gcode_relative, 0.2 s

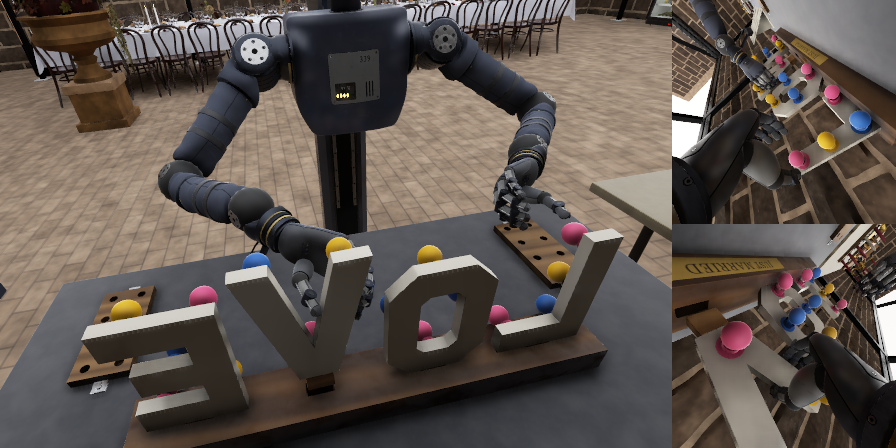R 699 -175 202, 100 0 0, 1 95 -30, 37, tips 16 22 124, 20 74 125, 4 74 125, -12 73 122, -27 69 109. L 590 196 198, 100 0 -1, 0 100 2, 58, tips 15 -10 124, 21 -83 126, 4 -83 125, -13 -83 122, -27 -86 109. Base. Camera 1018 -218 553, -81 13 -57, 20 98 -6

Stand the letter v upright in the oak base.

T1 G91 G1 X0.4 Y0.1 Z-7.6 A-0.9 B-0.2 C0.0 S21.8
T2 G91 G1 X0.0 Y0.0 Z0.0 A0.0 B0.0 C0.0 S58.0
